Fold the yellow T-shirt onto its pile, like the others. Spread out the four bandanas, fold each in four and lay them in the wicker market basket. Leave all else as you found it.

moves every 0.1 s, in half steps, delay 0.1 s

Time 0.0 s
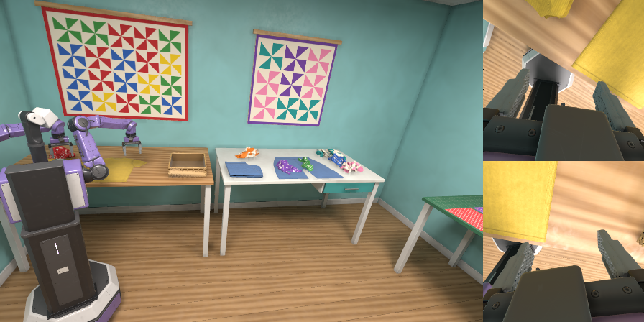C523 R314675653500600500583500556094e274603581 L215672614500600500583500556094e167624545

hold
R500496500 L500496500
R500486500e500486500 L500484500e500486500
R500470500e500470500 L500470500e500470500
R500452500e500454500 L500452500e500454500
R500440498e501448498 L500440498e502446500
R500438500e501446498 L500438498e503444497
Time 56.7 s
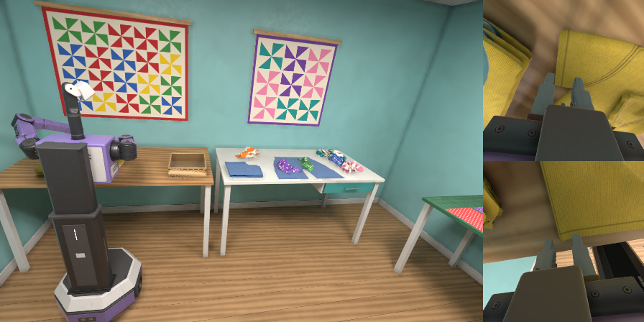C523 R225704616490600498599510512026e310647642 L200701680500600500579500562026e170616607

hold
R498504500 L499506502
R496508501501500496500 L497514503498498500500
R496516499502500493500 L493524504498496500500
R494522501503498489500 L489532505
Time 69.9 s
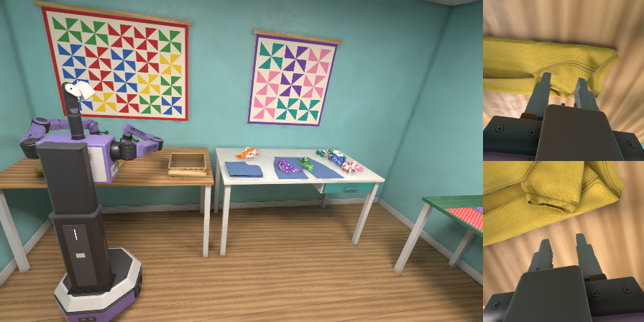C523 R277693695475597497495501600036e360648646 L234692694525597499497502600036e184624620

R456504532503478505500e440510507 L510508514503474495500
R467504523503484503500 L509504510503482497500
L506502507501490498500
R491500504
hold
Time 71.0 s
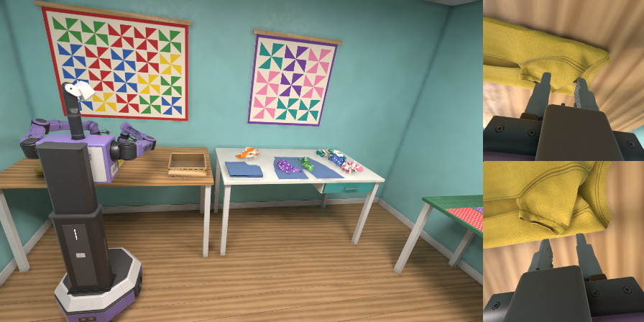C523 R269693701473596495481500598036e346649649 L235693698527596505481500598036e184626622

B531500499
B518500499
hold
hold
hold
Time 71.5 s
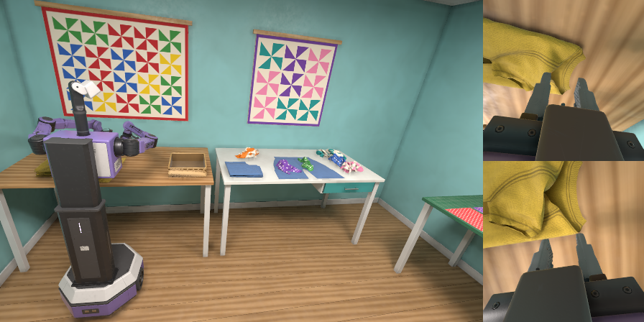C523 R267695716473596494482501598036e345649661 L234695712527596504481501598036e182625633

hold
R498506509498500500500
hold
hold
hold
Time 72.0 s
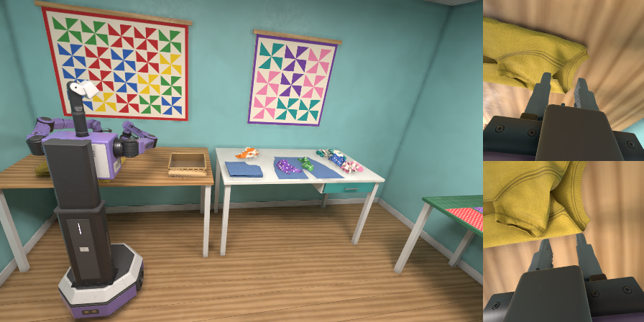C523 R267694714473596495482500598036e345649660 L234694710527596505481501598036e182626633

hold
hold
hold
R496504507 L500504506
R492506508 L502506508
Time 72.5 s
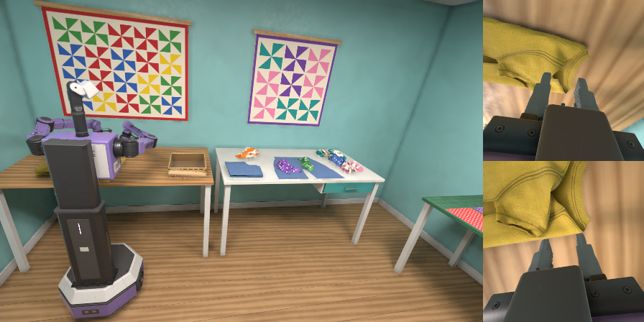C523 R267694713473596495482500598036e345649660 L234694709527596505481500598036e182625633

R487510514498500500500 L501510512498502500500
R483518521 L501518518
R479526530496502499500 L500528525496504499500
R477534533496502499500 L501534529496504499500
R479540530496502499500 L501540527496506499500
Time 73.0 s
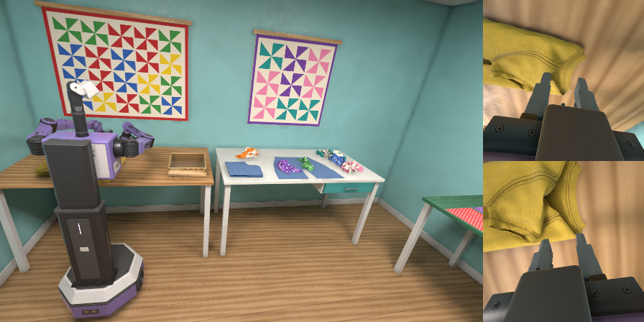C523 R264697717473596493482502598036e338649660 L234697713527596503483502598036e186628635

R482546525496502499500 L502546522496506499500
R488552518496502499500 L500552515494504500500
R493554512496500499500 L499554511494502500500
R496550507496500499500 L500550506
R497542505 L501542504496502499500
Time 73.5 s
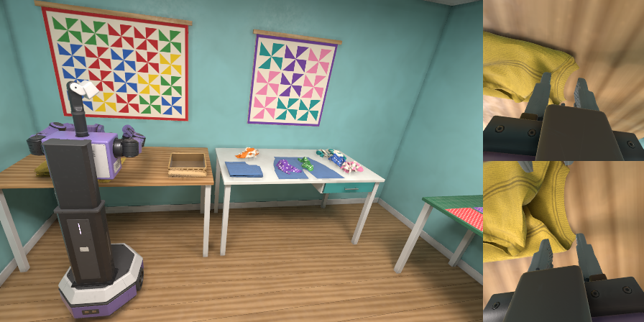C523 R261707722473596489483506598036e322649658 L234707717528596498486506599036e196636640

R500532500498500499500 L500532500
R501524498e456496482 L500524500
R501514498
L500506500
hold
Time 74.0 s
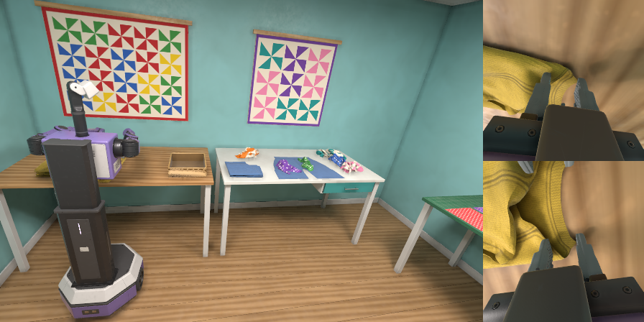C523 R261714722474596487483509598036e311649654 L234714718529596495487509599036e200641641

R502500500
hold
hold
hold
hold
R500502498 L500502500
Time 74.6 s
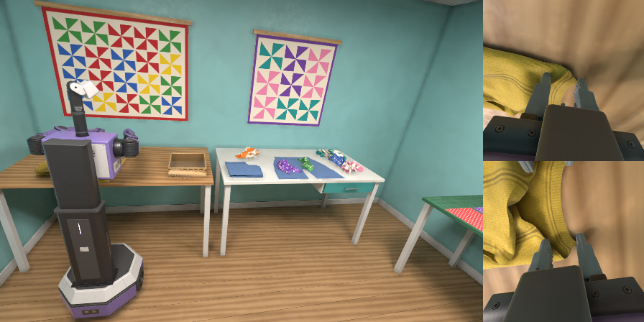C523 R261715722474596487483509598036e311649654 L234715718528596496487508599036e200641641

R498506499 L502504500
R497508497 L504508499
R499510496 L504508499
R499508496 L502508500
L502508500
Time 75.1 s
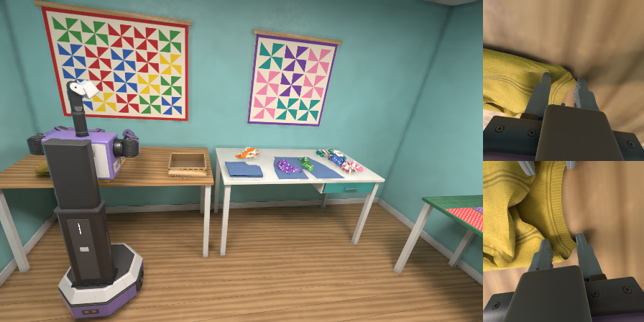C523 R260716721474596487483508598036e312650654 L235716717528596496487508599036e200642641

R500502500
hold
hold
hold
hold
R500504498 L502504500
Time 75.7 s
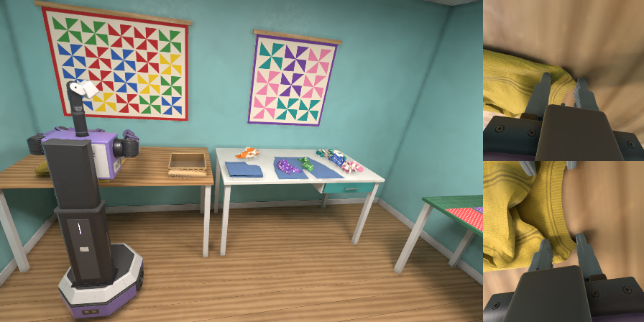C523 R260716721474596487483508598036e313650655 L235716717528596496487508599036e200642641

R499506496 L502506500
R499510496
R498510499
L502508500
R498510499498500500494 L502508501500500500494
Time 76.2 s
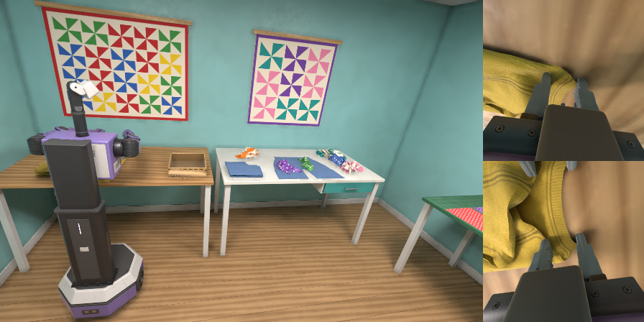C523 R260716721474596488483508598036e315651655 L235716717528596496487508599036e200642641

R499508496 L502508500
R499508496498498500490 L502508500500500500494
R499510494498498500490 L501508498
R499510496498500499490 L501508498
hold
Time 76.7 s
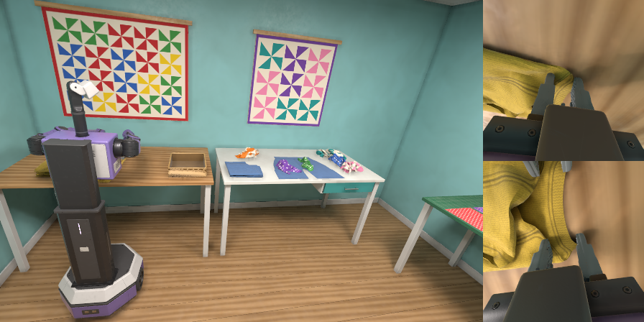C523 R260716720474596487482508598026e315651655 L235716717528596496487508599026e200642641

R498510500
L500508500
L500508500500500500503
hold
hold
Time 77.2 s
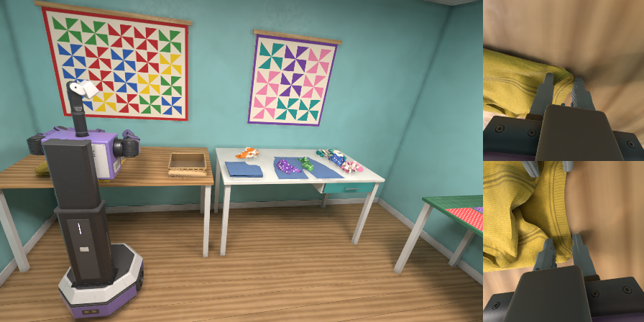C523 R260716720475596487483509598026e314651655 L235716716528596496487508599028e199642641

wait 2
R500508498500500502494 L501508498498500500494
R500508494500500502490 L501508496498500500490
R502508493 L501508496
R501510496500500500497 L501508496500500500497
R500510494
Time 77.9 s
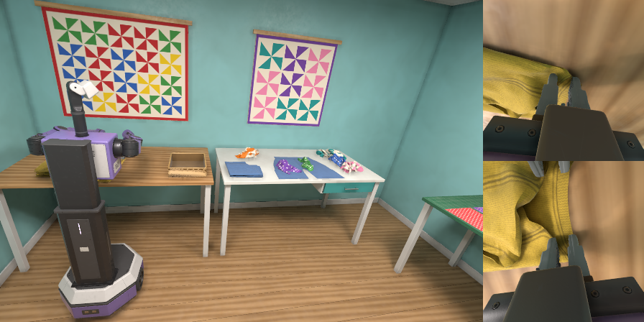C523 R260716719474596487482508598014e320653657 L235716716528596495487509599016e198641640

R500510494500500500493 L500508494500500498495
R502508491498500500493
R502510491498500500495 L501508496500500500494
L502508493500500500494
R501510496 L501508489
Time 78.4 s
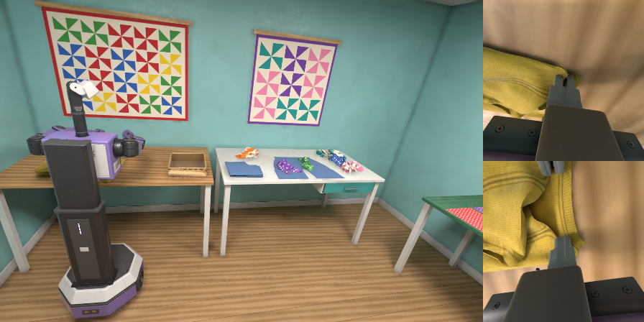C523 R261716718474596487483508598000e323654657 L236716715529596496487508599003e197641640

hold
hold
hold
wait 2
R500502500 L500502500
R500494500501500498525 L500498500
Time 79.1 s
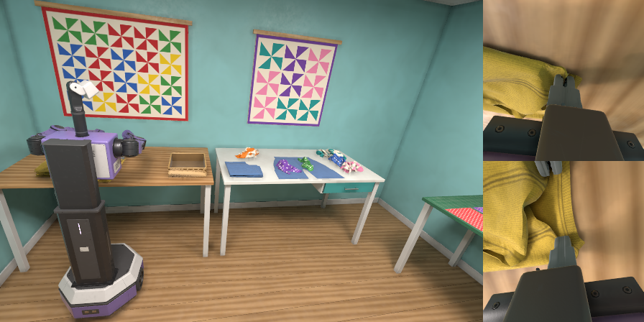C523 R261716717474596487482508598000e325654658 L236716714529596496487508599003e195640639

R500488500507500494500 L500492498
R499484502513502493537 L500486498
R499482502515502492500 L499482496
R498486500513502493500 L501486496
R498494500509502494500 L501492498
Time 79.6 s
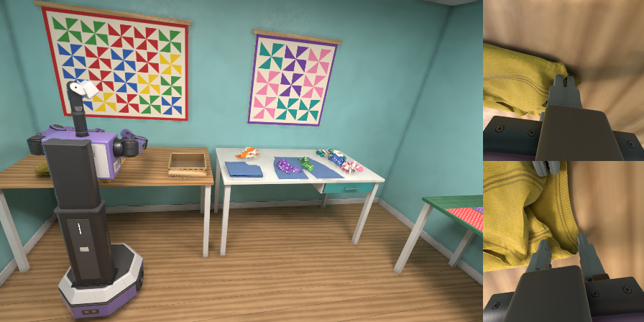C523 R261714718477597493483503599040e328653659 L236714713529596496487508599003e194639639

hold
hold
hold
hold
R501498498 L500500498
R502500493 L500500492 B503500500
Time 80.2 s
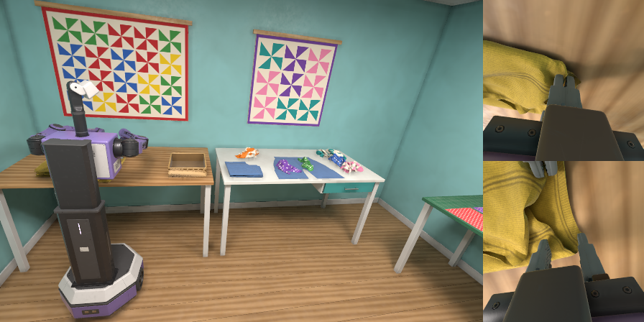C523 R260713718480598497484500599040e329652659 L236713713529596496487508599003e193638639

R503500487 L500500485 B507500500
R503502479 L503500479 B510500500
R504502474 L504502476 B512500500
R505500470e533512500 L505500470 B514500500
R506500467 L506500467 B515500500
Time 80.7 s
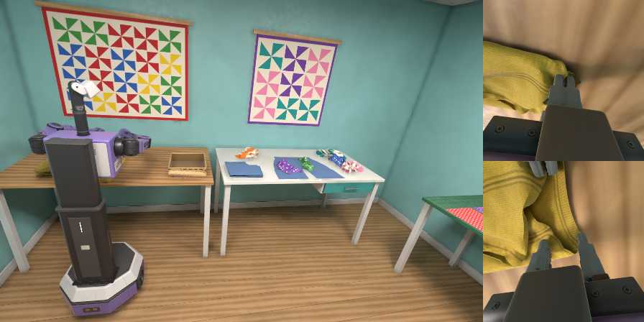C523 R260713718480598497484500599040e333653663 L236713713528596496487508599003e189637641

R504500468 L504500468 B514500500
R503500472 L505500470 B512500500
R504500476 L504500474 B510500500
R503500481 L503500481 B507500500
L501500489
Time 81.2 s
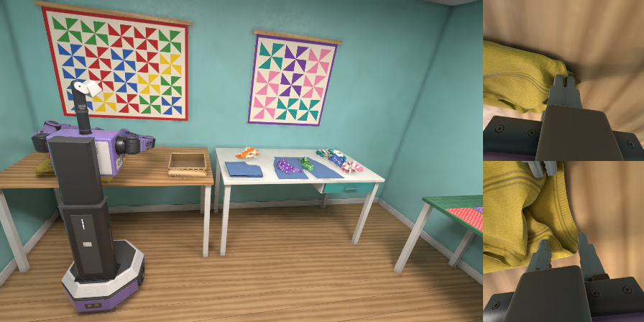C523 R260713718480598497484500599040e338654669 L236713713529596496487508599003e182635645

R500500494
hold
hold
hold
R501500504500500498500 L500500500500500498500
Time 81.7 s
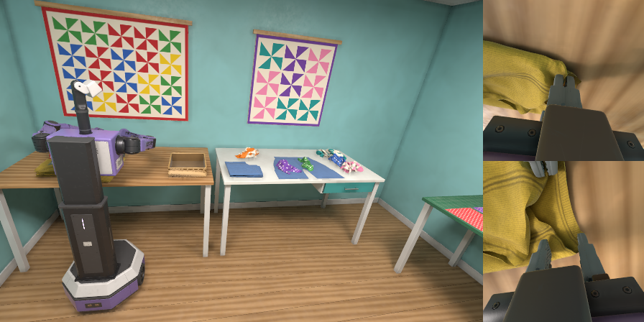C523 R260713718480598497484500599040e339654670 L236713713529596496487508599003e181635645

R504498507499500494500 L500500500501500496500
R505498511499500490500 L498500499502500491500
R506498517498500484497 L498502499503500487500
R509500520497500478500 L498502500502500483500
R509502520497498472500 L500502500503500481500
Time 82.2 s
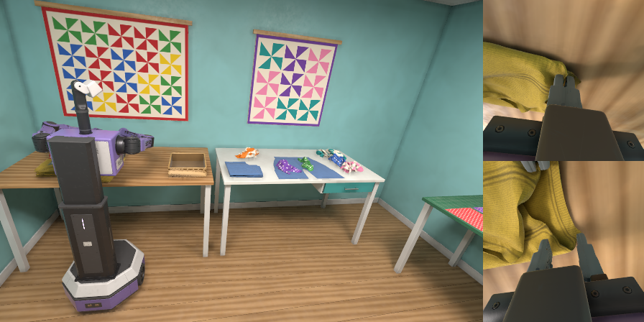C523 R261713720487599496484502599037e336653670 L236713713534594497487508599003e180636644

R508508515498498476500 L500500500502500485500
R504514507500500484500
R500514502
R500512500501500498500
R500508500
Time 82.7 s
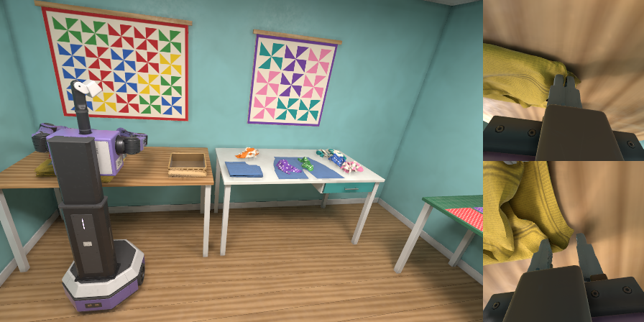C523 R262715722500600494485506599037e324651670 L235713713541591498488508599003e177638642

hold
hold
L500500500
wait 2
R500502500
R500506500
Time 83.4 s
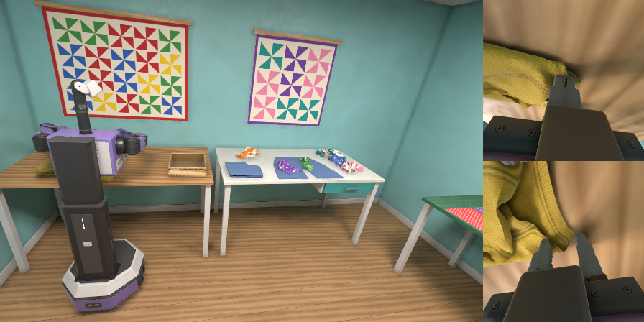C523 R262716722501600495484505599037e324651670 L236713713541591498488508599003e177638642

R500508500
R502510500 L500500500
R501510498
R501510498
R500512498
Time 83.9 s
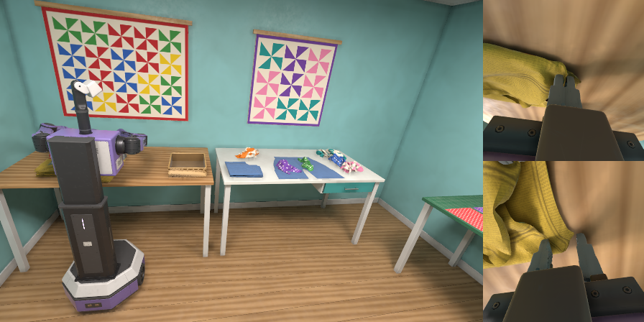C523 R262717722500600495484505599037e324651669 L235713713541591498488508599003e177638642

R500510500
hold
R500508500500500500494
R501508498
R501508496500500500494
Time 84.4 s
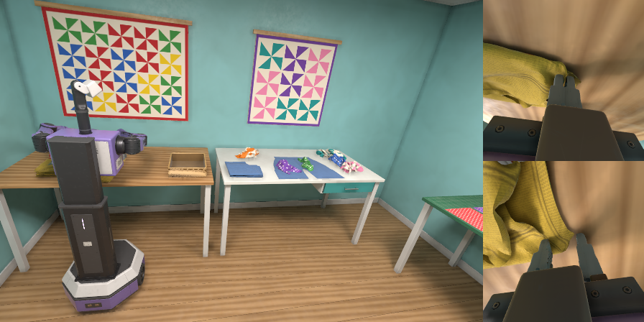C523 R262717722500600495484505599033e324651669 L235713713541591498488508599003e177638642

R501508496
R501508496500500500497
R503508495
R503508495500500500496
R502506493
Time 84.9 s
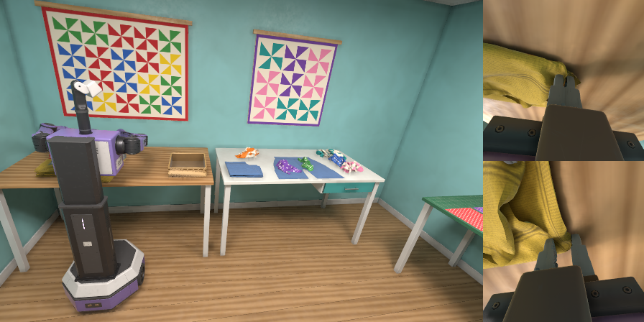C523 R262717721500600495484505599024e325651670 L235713713541591498488508599003e177638642

R500508494500500500495
R500508494
R501508496500500500496
R500508494
R502508493500500500494
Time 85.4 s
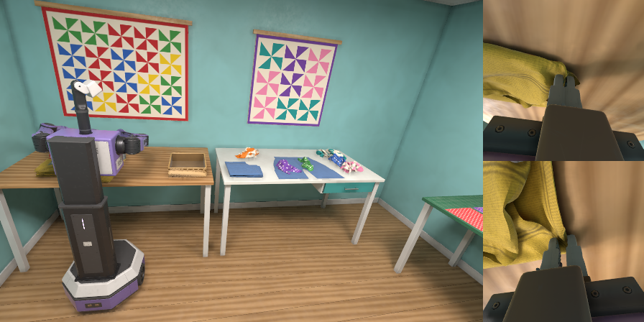C523 R263717720501600495484505599012e326651670 L235713713541591498488508599003e177638642

R502506491500500500494
R504508491
hold
hold
hold
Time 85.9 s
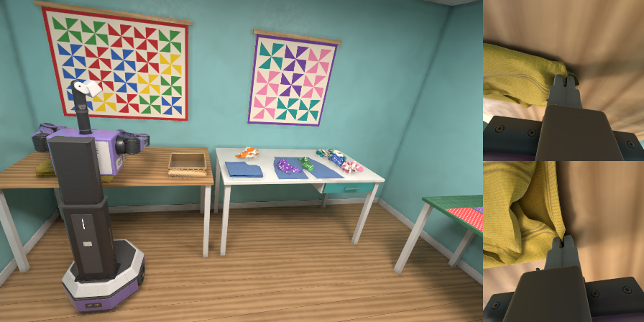C523 R263717719500600495484505599004e328651670 L235713713541591498488508599003e177638642

hold
hold
L500500500500500500511
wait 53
L500498502500500502500
R501506498499502504500 L500492502499500504504
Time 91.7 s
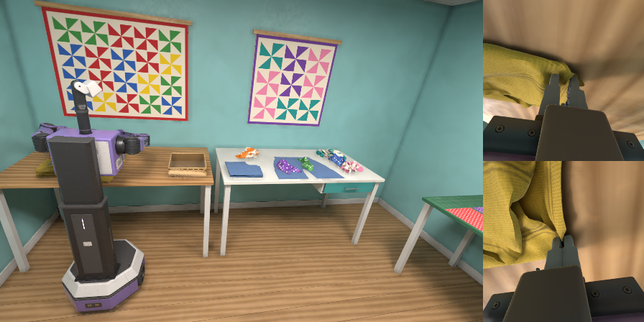C523 R263717719500600495484505599004e328651670 L235713713541591498488508599014e177638642

R501504498498502509500 L500486502500500508500
R501502498497502513500 L500480502499500513509
R500498498496500517500 L501478504499500519500
R500496498496500524500 L499482504498500525506
R500496498495500528500 L497488511499500529500
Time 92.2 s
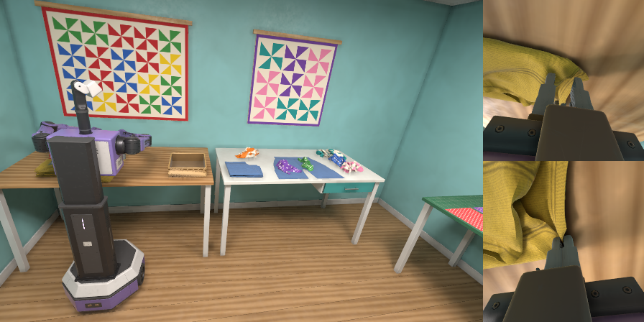C523 R263717718494600494485505599004e332652670 L235710713535594497487507599025e178635643

R502496500495500530500 L491496515498500532505
R500496500495500530500 L492500518498500532500
R500498500495500530500e543526491 L490504517497498530500
R500498500494500526500 L493510512498498525500
R500498500495500522500 L495514505497500521500
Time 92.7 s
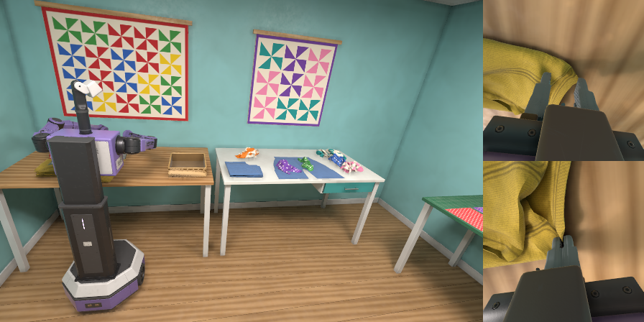C523 R263716718472596490483505598004e342655670 L234709716513599496486506599036e188630648

R500498500498500515500 L499516502498500517500
R500498500499500511500 L500514500
L500508500500500506500
hold
hold
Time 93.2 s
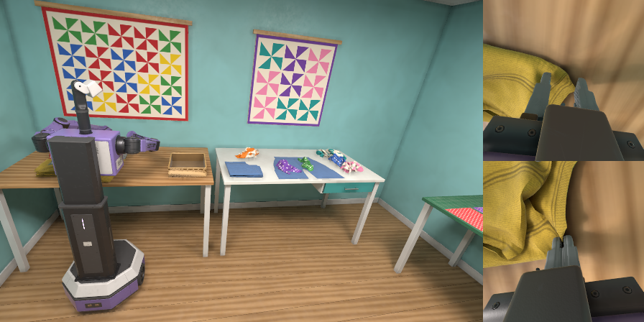C523 R263715718461591488483505598004e347658669 L234712717501600495484506599036e194630650

hold
hold
L502504500502500500503
L502508500502500500505
L502514500
L502518501
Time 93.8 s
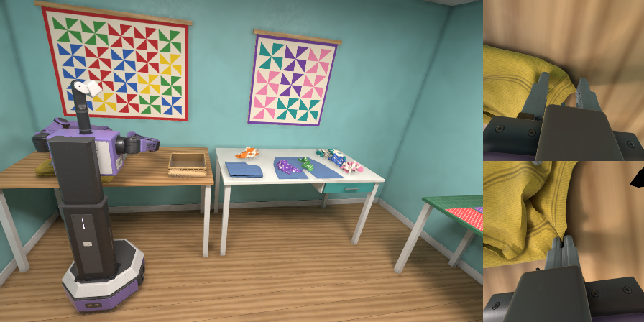C523 R263715718461591488483505598004e347658669 L234713717501600495485505599041e194630651

L502518501
L500514502
hold
hold
L500500500
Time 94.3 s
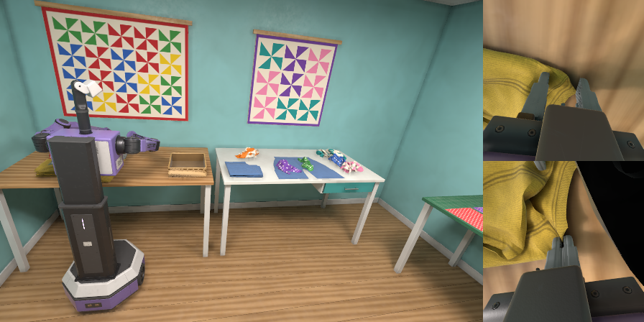C523 R263715718461591488483505598004e347658669 L234716717501600495485505599041e195632651

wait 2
L500502500
L500504500
L500506500
L500506498
L500506498
L500508498
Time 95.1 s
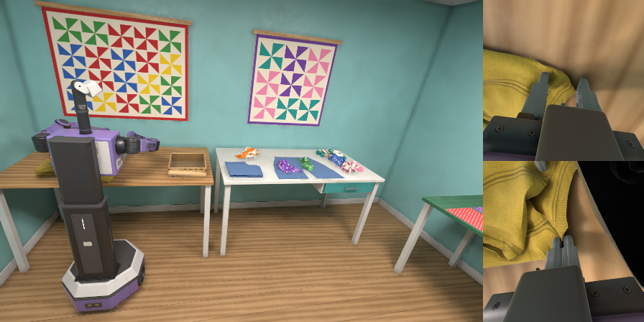C523 R263715718461591488483505598004e347658669 L234716717501600495485505599041e195632651

L500508500
L500508500
hold
hold
L500506498500500500494
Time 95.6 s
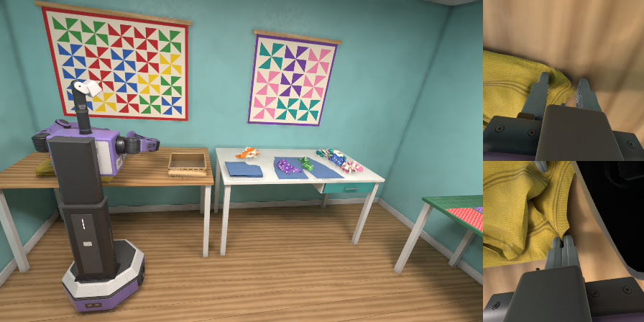C523 R263715718461591488483505598004e347658669 L234717717501600495485505599041e195633651

L501506496
L501506496500500500490
L501508496500500500497
L501508496500500500490
L500506494500500500496
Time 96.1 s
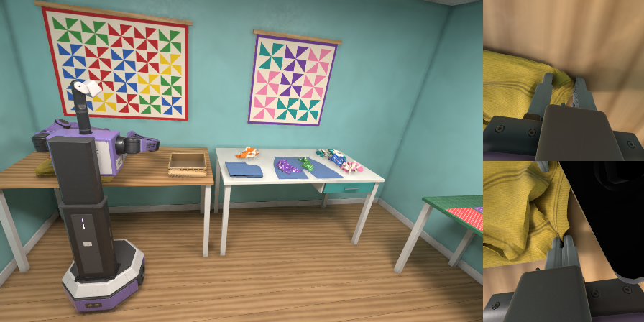C523 R263715718461591488483505598004e347658669 L234717716501600495485505599020e195633651

L499506494
L500506494500500500497
L500508494500500500490
L500508492500500500490
L500508494500500500497
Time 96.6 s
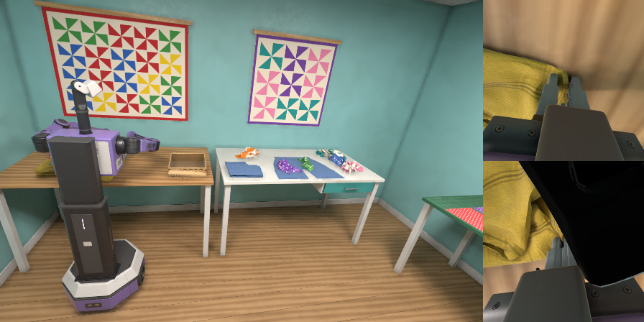C523 R263715718461591488483505598004e347658669 L234717715501600495484505599018e194632650

L500506494
L500506494500500500495
L500506494
L500508494500500500494
L501506489498500500494
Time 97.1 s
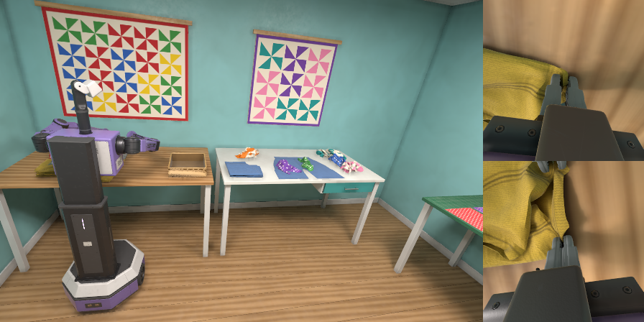C523 R263715718461591488483505598004e347658669 L235717714502600495484505599004e193632650

hold
L500508492
hold
hold
L500506498
